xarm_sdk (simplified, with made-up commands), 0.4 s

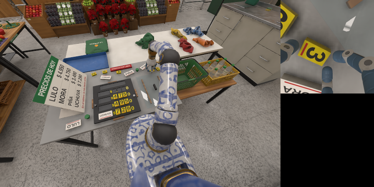R 634 -174 24, -1 0 -100, -39 92 0, 46, tips 0 -56 147, 16 9 147, -16 9 147. Base. Camera 7 130 670, 52 -17 -84, -30 -95 0
arm.set_servo_cartesian([634.1, -173.8, 24.4, 179.9, -0.4, -156.9])
arm.set_gripper_position(277)
arm.move_thumb(0.0, -56.2, 146.6)
arm.move_index(16.1, 9.2, 146.5)
arm.move_middle(-16.3, 9.4, 146.8)
base.move(0.0, 0.0, 0.0)

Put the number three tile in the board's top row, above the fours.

arm.set_servo_cartesian([634.3, -173.8, 19.5, 180.0, -0.3, -156.9])
arm.set_gripper_position(238)
arm.move_thumb(0.0, -49.2, 146.6)
arm.move_index(13.2, 7.2, 146.5)
arm.move_middle(-13.3, 7.4, 146.8)
